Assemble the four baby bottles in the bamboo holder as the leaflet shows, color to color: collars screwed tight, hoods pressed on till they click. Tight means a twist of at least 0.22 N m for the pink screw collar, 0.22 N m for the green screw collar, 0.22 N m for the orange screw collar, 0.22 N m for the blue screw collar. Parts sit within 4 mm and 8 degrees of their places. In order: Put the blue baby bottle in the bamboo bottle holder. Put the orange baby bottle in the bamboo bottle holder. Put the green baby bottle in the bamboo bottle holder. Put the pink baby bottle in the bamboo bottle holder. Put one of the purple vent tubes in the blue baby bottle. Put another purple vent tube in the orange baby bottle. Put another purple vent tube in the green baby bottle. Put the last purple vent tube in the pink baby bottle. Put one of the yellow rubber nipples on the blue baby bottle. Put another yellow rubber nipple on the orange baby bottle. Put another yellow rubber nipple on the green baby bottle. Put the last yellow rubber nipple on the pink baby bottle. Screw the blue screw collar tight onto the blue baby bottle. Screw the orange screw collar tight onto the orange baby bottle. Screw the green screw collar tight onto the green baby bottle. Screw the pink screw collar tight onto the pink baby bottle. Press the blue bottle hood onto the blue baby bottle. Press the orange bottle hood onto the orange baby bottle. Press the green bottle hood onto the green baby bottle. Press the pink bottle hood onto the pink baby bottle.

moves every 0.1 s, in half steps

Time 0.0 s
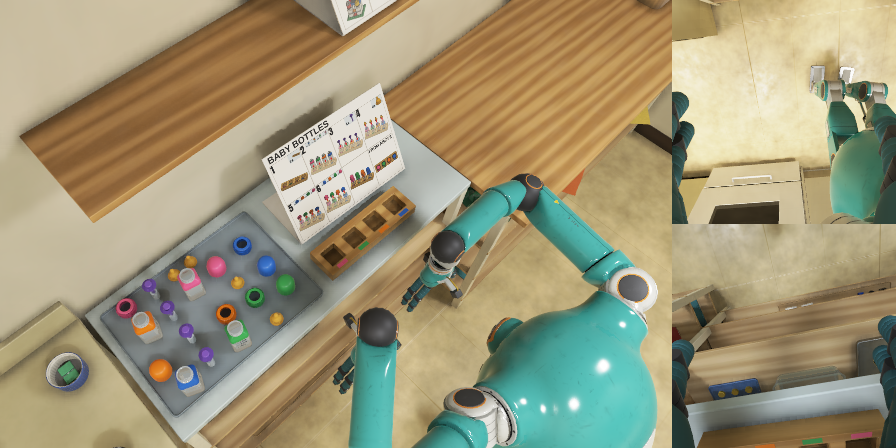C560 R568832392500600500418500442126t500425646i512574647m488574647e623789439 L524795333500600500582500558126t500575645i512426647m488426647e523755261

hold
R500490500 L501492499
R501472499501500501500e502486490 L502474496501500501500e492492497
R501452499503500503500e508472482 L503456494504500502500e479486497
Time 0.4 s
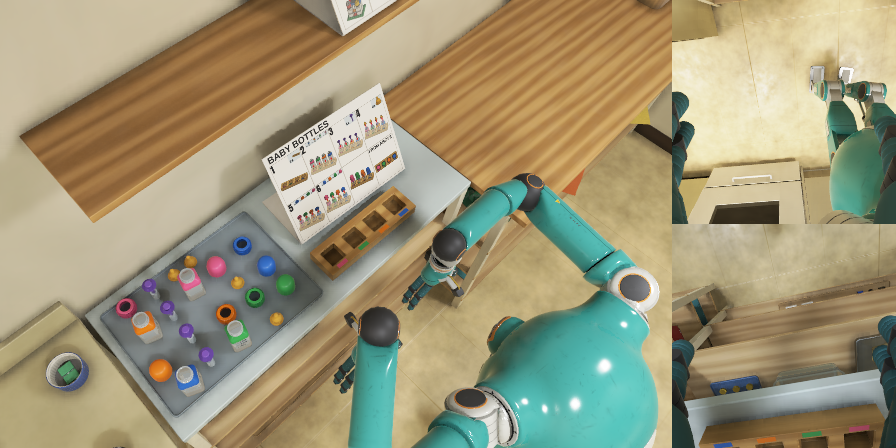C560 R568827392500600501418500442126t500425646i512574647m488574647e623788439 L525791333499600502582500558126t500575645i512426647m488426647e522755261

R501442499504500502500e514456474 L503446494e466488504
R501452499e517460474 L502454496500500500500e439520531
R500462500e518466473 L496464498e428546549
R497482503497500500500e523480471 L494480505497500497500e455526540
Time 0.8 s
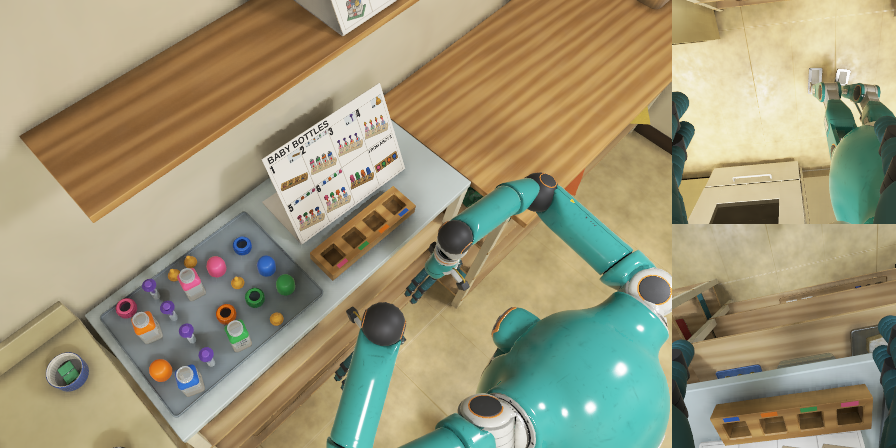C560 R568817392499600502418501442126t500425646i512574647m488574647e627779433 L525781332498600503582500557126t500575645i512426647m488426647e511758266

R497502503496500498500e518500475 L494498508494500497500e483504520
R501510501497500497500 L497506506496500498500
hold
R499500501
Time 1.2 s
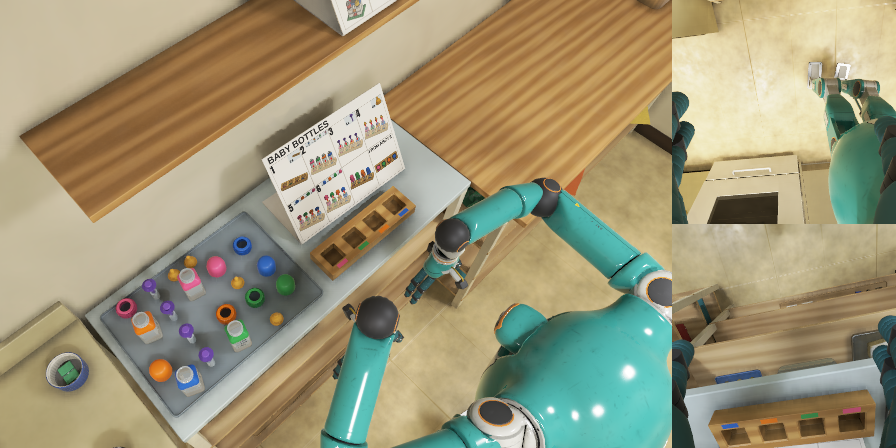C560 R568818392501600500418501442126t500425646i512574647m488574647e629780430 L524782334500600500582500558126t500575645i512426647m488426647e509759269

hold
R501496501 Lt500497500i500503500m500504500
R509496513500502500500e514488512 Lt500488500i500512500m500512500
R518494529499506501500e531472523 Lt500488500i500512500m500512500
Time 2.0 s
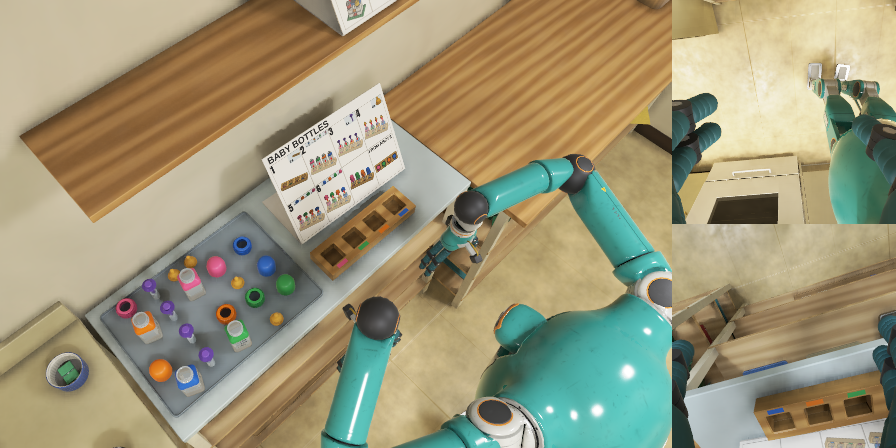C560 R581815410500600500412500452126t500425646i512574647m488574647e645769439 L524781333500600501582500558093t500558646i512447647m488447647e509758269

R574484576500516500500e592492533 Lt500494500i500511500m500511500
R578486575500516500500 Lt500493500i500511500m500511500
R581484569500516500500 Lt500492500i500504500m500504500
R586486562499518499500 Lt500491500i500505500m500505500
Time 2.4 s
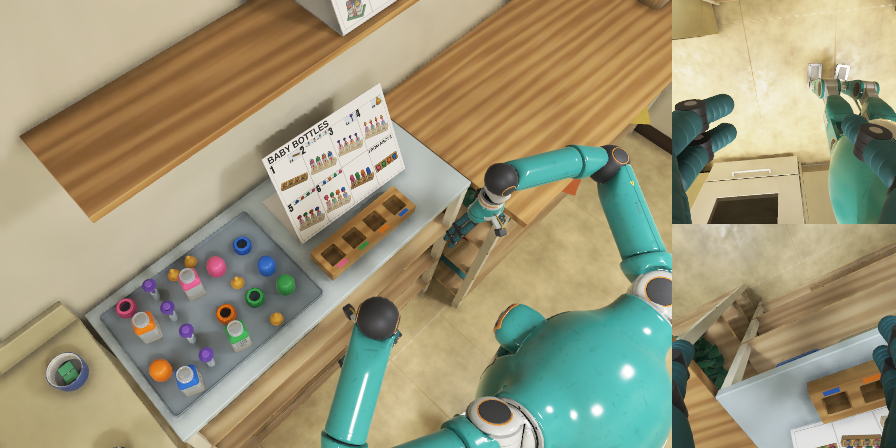C560 R596812424500600500407500462126t500425646i512574647m488574647e667768445 L524781333500600501582500558076t500551646i512457647m488457647e509758269

R589486557500518497500 Lt500491500i500504500
R592484551501516499500 Lt500500499i500501500m500501500
R598484546500516500500 Lt500495499i500507499m500507499
R600484539500516500500e607482481 Lt500499500i500501500m500502500
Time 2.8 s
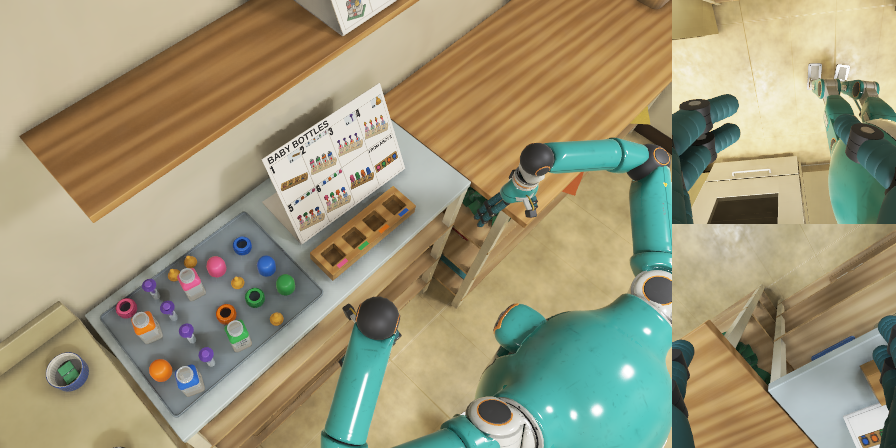C560 R620809436500600499403500476126t500425646i512574647m488574647e689766445 L524781333500600501582500558065t500544645i512462647m488462647e509758269

R600484533501516499500 Lt500495500i500501500m500501500
R602484527500516497500
R602486518499516499500
R603484512500516500500
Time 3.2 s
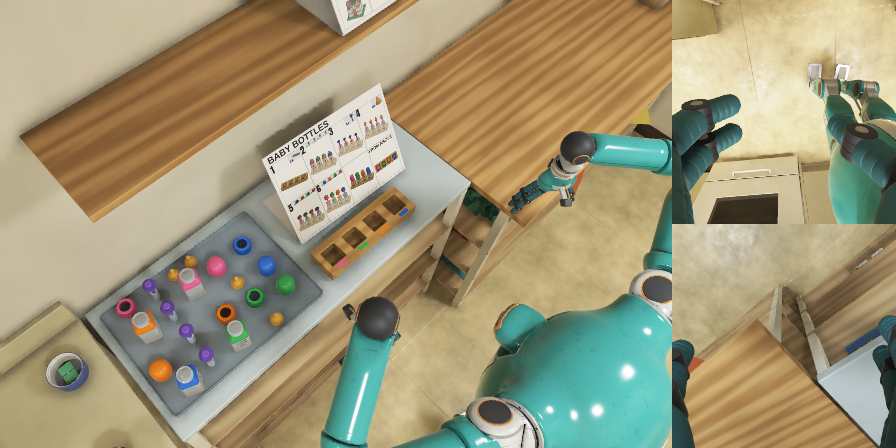C560 R639806441500600500401500487126t500425646i512574647m488574647e713762437 L524781333500600501582500558062t500541645i512462647m488462647e509758269

R602484502500516500500
R604482495499516499500
R603482488499516499500
R602482481500516500500
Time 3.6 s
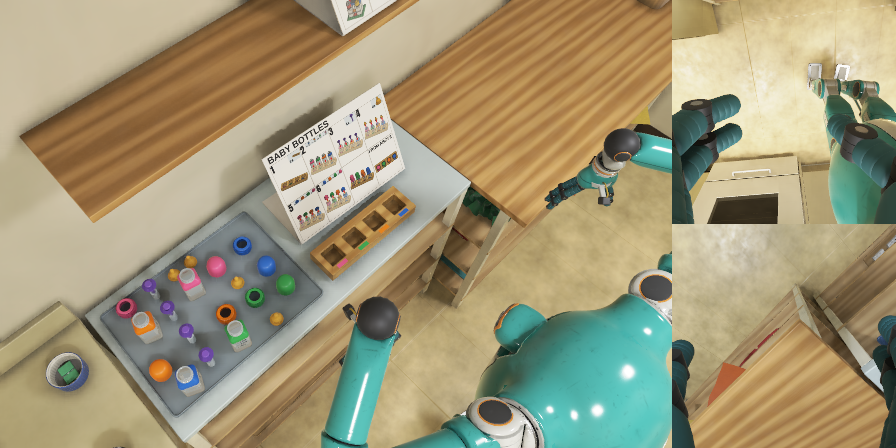C560 R665802440500600499400500501126t500425646i512574647m488574647e733755421 L524781333500600501582500558062t500540645i512462647m488462647e509758269

R599482473501516499500
R594482467500516497500
R589482458499516499500e548476386
R588480451499516499500e544486379
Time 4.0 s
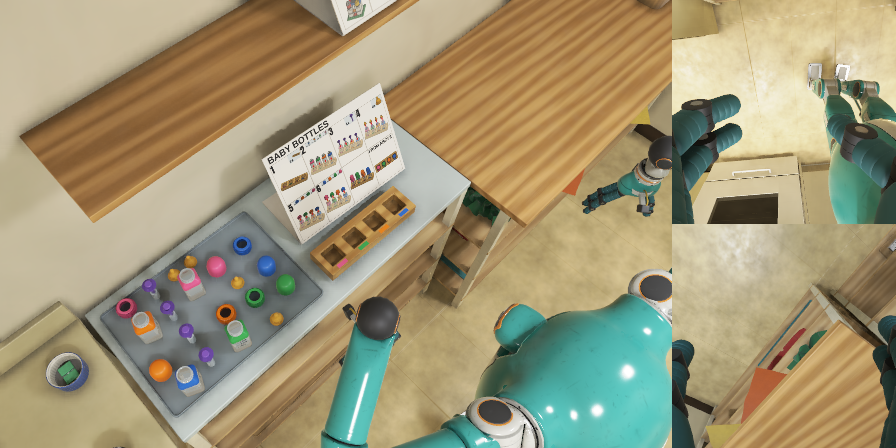C560 R685798431500600500401500513126t500425646i512574647m488574647e747747395 L524781333500600501582500558062t500540645i512462647m488462647e509758269

R579480445500516500500e533492381
R572482443500514500500
R553486452499510499500
R533492468499508499500
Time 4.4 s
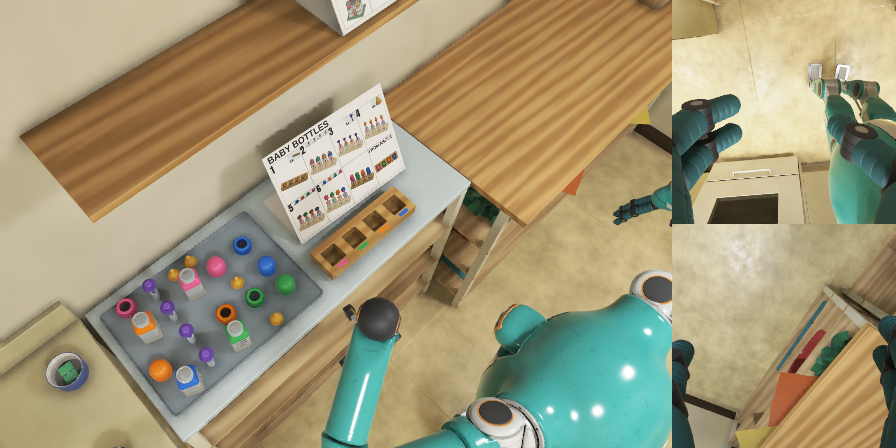C560 R699794420500600500402500522126t500425646i512574647m488574647e753747371 L524781333500600501582500558062t500540645i512462647m488462647e509758269

R514496485
R504498496
hold
R500500500
hold
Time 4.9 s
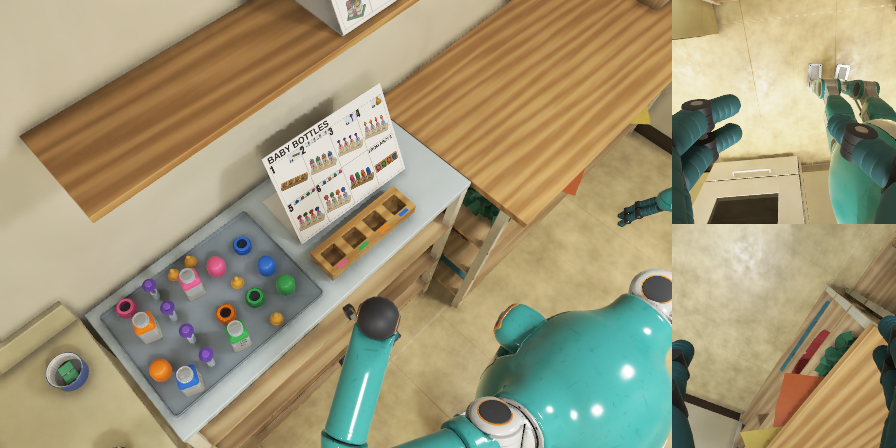C560 R700794419500600500403500523126t500425646i512574647m488574647e753747367 L524781333500600501582500558062t500540645i512462647m488462647e509758269

L500500500500498500500
L494502500500492500500
L486506499499486501500e506492492
L477508499497478500500e509488486
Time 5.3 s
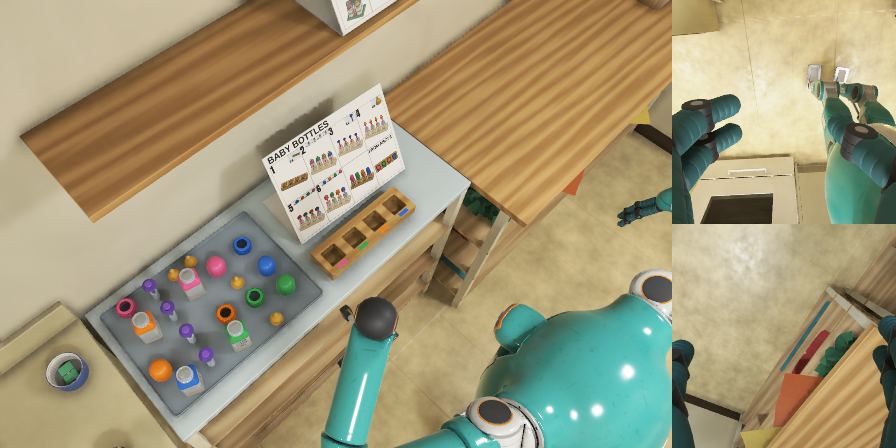C560 R700794419500600500403500523126t500425646i512574647m488574647e753747367 L523782333499600500578500562062t500540645i512462647m488462647e510758268

L470510497499470499500e514484482
L462514494497462500500e515484478
L451516488499456501500e520482474
L444520480499452501500e524482467
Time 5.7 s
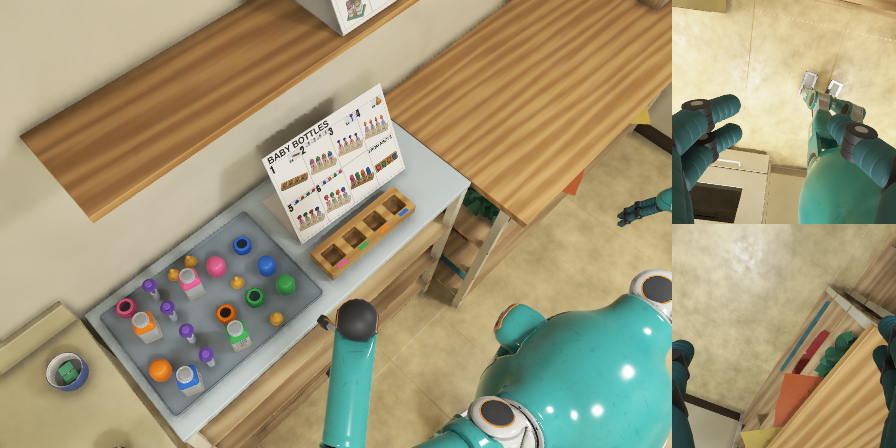C560 R700794419500600500403500523126t500425646i512574647m488574647e753747368 L516784332500600499562501579062t500540645i512462647m488462647e513754263

L439524471500446503500
L437526463500444503500
L433530453500444503500
L433532444501444501500e530494459
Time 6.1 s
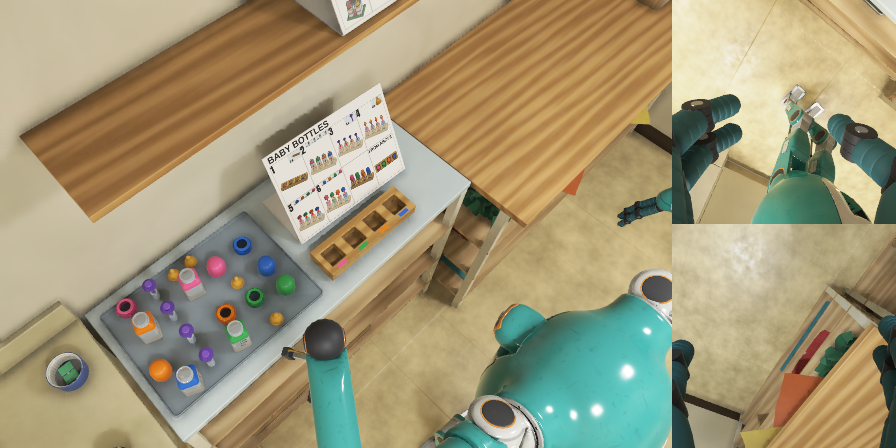C560 R700794419500600500403500523126t500425646i512574647m488574647e753747367 L500791324500600499520501598062t500540645i512462647m488462647e519751255

L438534437501444501500e529500460
L445534433500448503500e529502463
L454536434499454501500e527504467
L462532440501460501500e526502472
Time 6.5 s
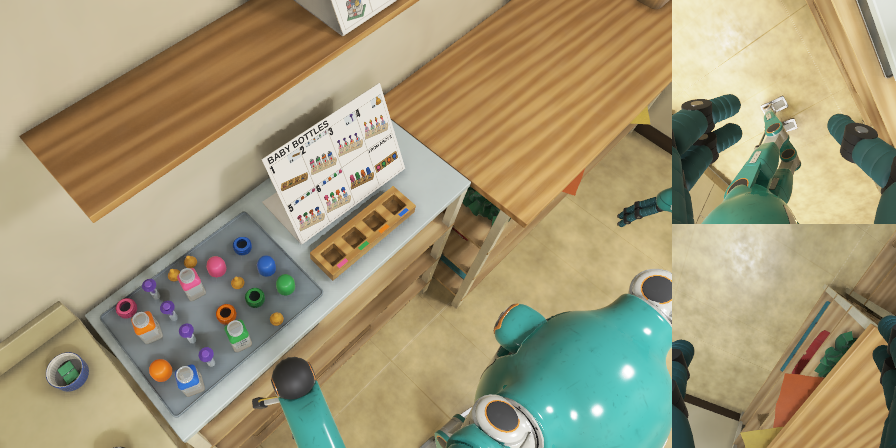C560 R700794419500600500403500523126t500425646i512574647m488574647e753747368 L489797312500600499485501599062t500540645i512462647m488462647e525751247

L469528447501466501500e521504476
L478522458499474501500e515506481
L487516471499482501500e511506488
L495508486
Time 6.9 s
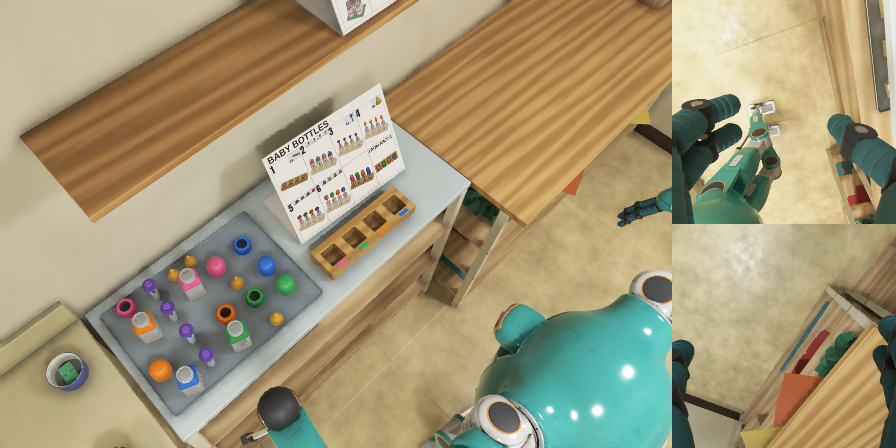C560 R700794419500600500403500523126t500425646i512574647m488574647e753747367 L482803301500600500461500592062t500540645i512462647m488462647e529752243

L499502496500498500500
hold
hold
hold
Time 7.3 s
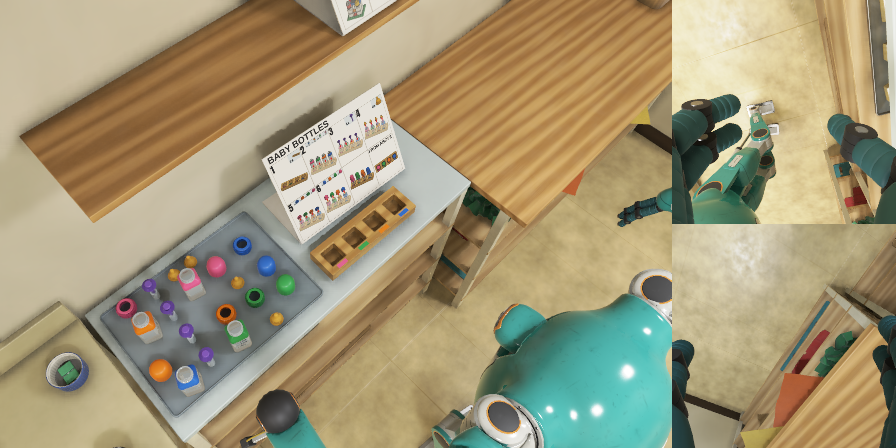C560 R700794419500600500403500523126t500425646i512574647m488574647e753747367 L482804300500600500460500592062t500540645i512462647m488462647e529752242

B504503499
B512508498
B523514497
B533520496
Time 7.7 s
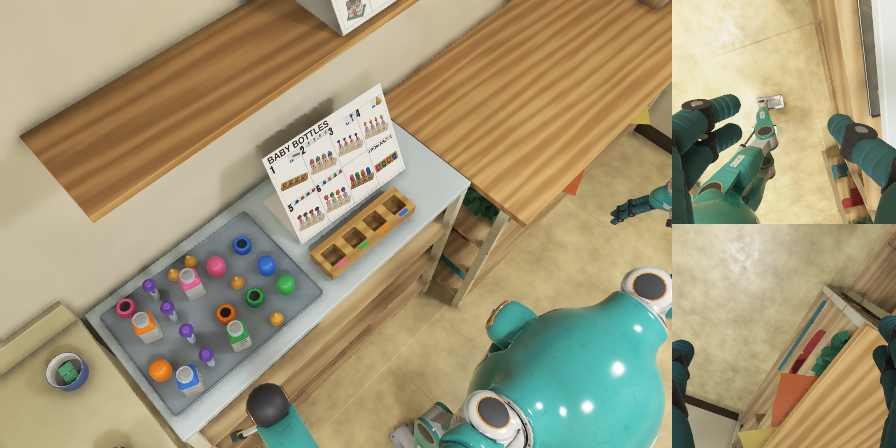C560 R694794421500600500403500524126t500425646i512574647m488574647e747747369 L475803304500600500461500592062t500540645i512462647m488462647e524752245

B541525494
B547529493
B551532492
B553534492
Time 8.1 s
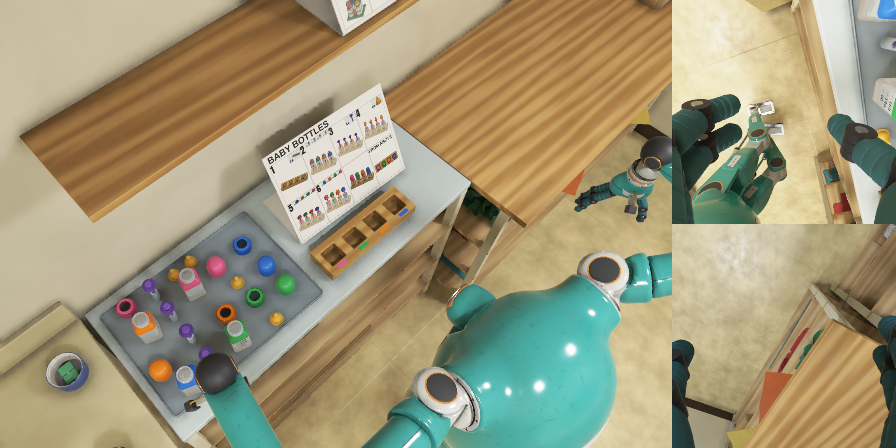C560 R672794430500600500403500526126t500425646i512574647m488574647e727747376 L451804318500600500463500593062t500540645i512462647m488462647e500752257

B553534492
B552533493
B548530493
B543527493
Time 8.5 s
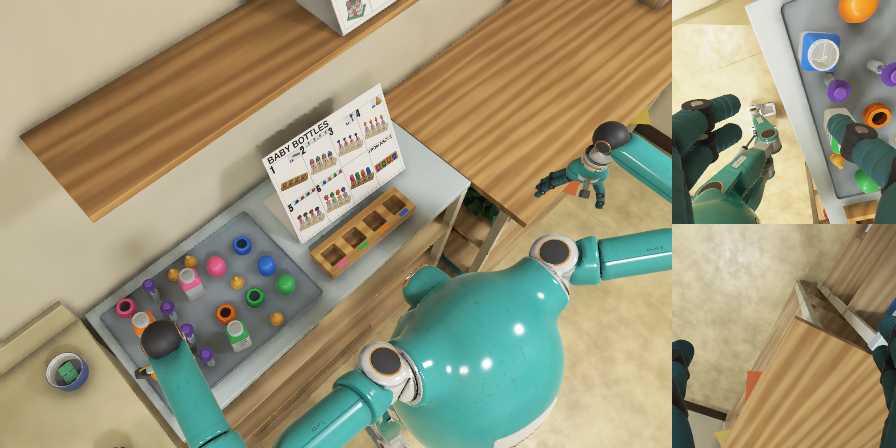C560 R650794440500600500404500528126t500425646i512574647m488574647e703747385 L426804333500600500465500594062t500540645i512462647m488462647e474752271

B536522494
B527517496
B517511498
B507504499
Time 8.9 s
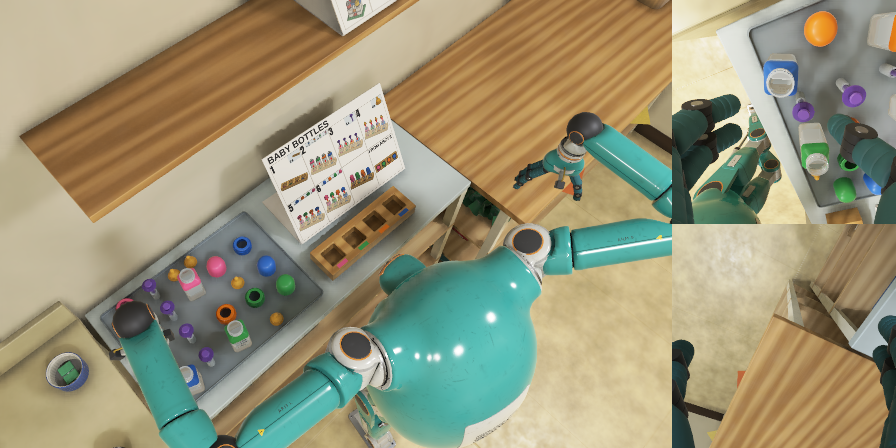C560 R639794445501600500404501529126t500425646i512574647m488574647e690747389 L415804340501600500466500594062t500540645i512462647m488462647e459752279

hold
hold
hold
hold
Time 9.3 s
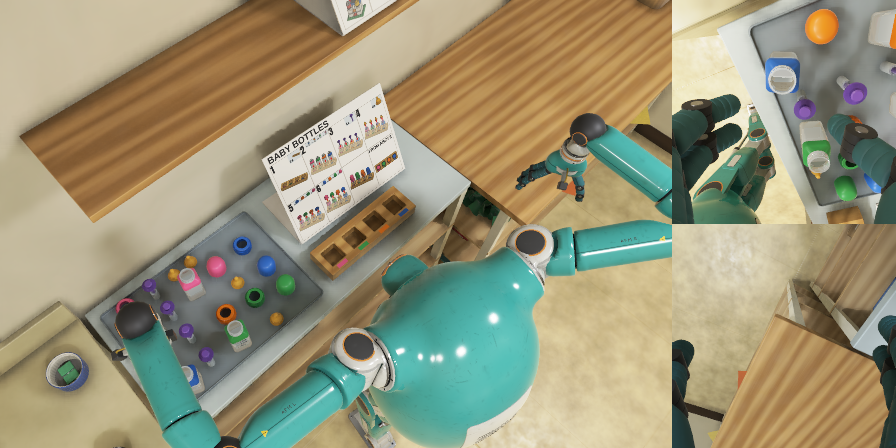C560 R641794444500600500404500529126t500425646i512574647m488574647e690747389 L416803340500600500466500594062t500540645i512462647m488462647e459752279

hold
L500500500
hold
hold
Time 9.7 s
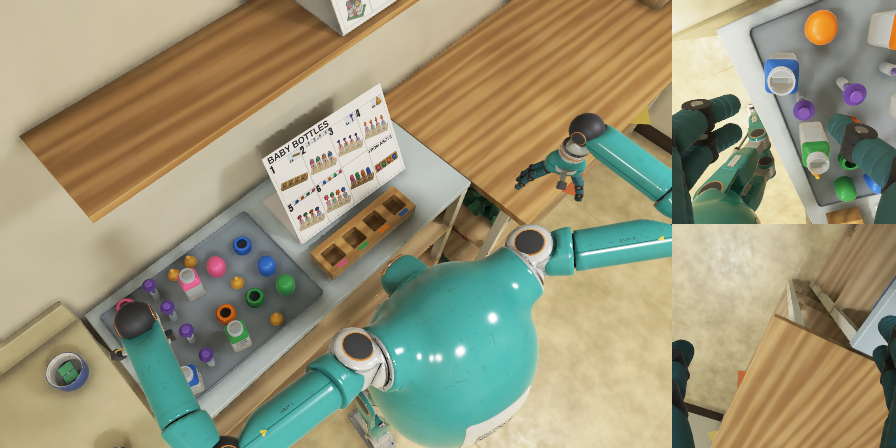C560 R640794444500600500404500529126t500425646i512574647m488574647e690747390 L416804340500600500466500594062t500540645i512462647m488462647e459752279

hold
E501501
E516515
E541540
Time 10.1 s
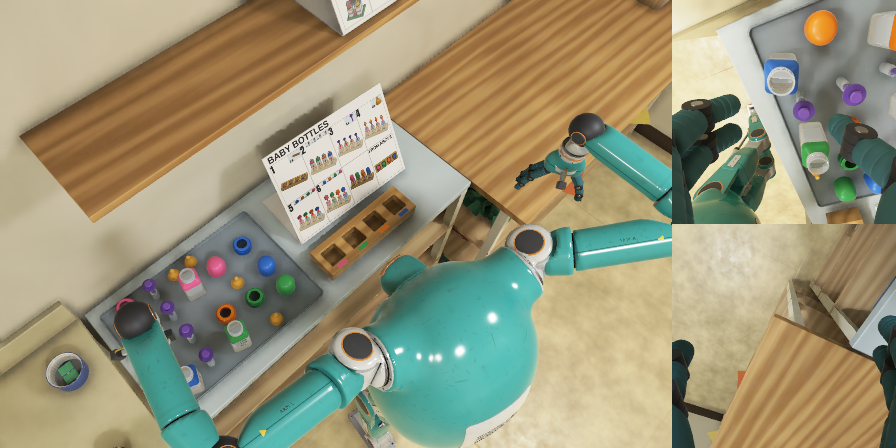C560 R640794444500600500404500529126t500425646i512574647m488574647e690747390 L416804340500600500466500594062t500540645i512462647m488462647e459752279

E565562
E571569
E555553
hold
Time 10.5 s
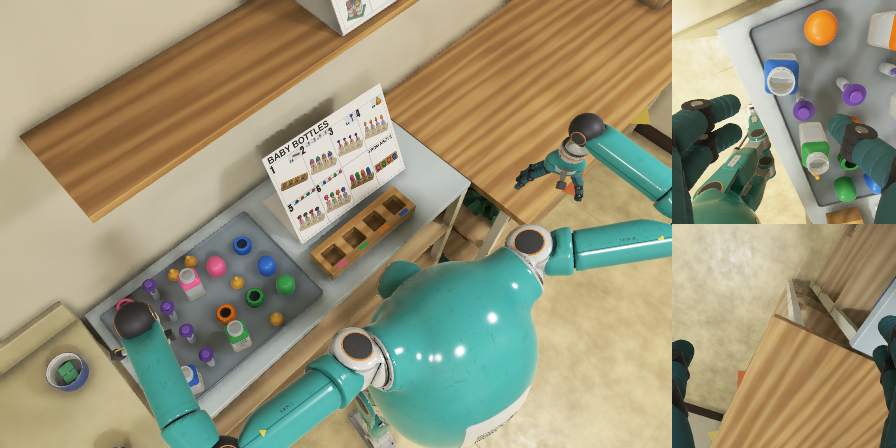C560 R640794444500600500404500529126t500425646i512574647m488574647e690747390 L416804340500600500466500594062t500540645i512462647m488462647e459752279

hold
hold
hold
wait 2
L502514499
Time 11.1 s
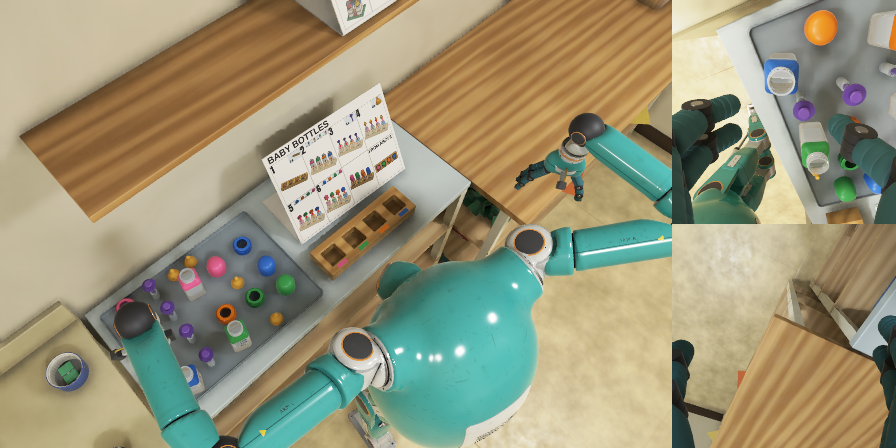C560 R640794444500600500404500529126t500425646i512574647m488574647e690747390 L416804340500600500466500594062t500540645i512462647m488462647e459752279

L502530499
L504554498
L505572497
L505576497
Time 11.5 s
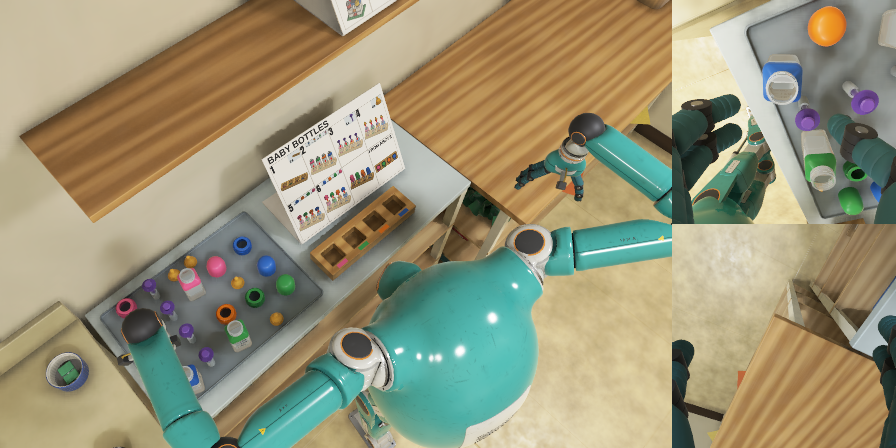C560 R640794444500600500404500529126t500425646i512574647m488574647e690747390 L417815340501600500466500594062t500540645i512462647m488462647e460752278

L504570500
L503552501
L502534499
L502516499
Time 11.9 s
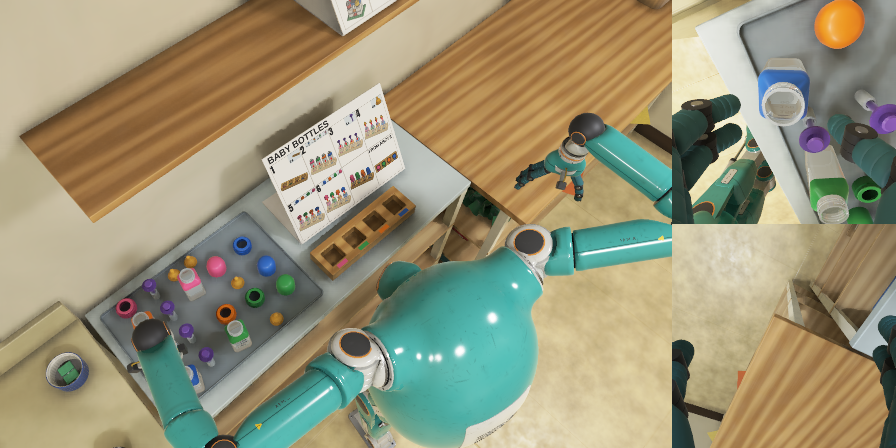C560 R640794444500600500404500529126t500425646i512574647m488574647e690747390 L417827340501600500466500594062t500540645i512462647m488462647e459752279

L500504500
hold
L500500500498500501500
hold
